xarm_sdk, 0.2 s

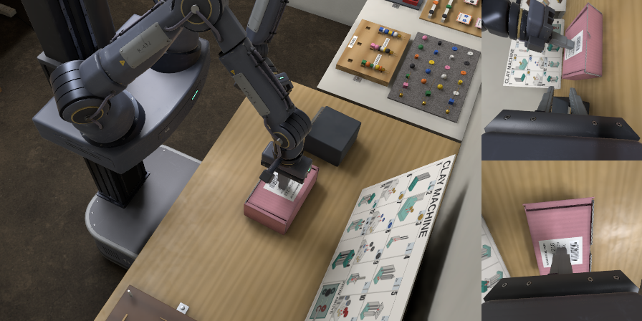R 506 -65 851, 0 0 -100, -100 5 0, 0. L 453 84 896, 77 -51 -38, -43 2 -90, 30. Base. Camera 704 -685 1896, -26 50 -83, 89 46 0
right.set_servo_cartesian([505.5, -65.5, 851.3, -179.9, 0.0, -92.9])
right.set_gripper_position(0)
left.set_servo_cartesian([453.5, 84.2, 896.5, -112.8, -11.7, -118.6])
left.set_gripper_position(233)
base.move(0.0, 0.0, 0.0)

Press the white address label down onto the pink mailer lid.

right.set_servo_cartesian([504.6, -65.2, 854.5, -180.1, 0.0, -92.9])
left.set_servo_cartesian([457.0, 93.5, 899.2, -113.9, -12.1, -118.4])
left.set_gripper_position(237)
base.move(-0.1, 0.0, 0.0)
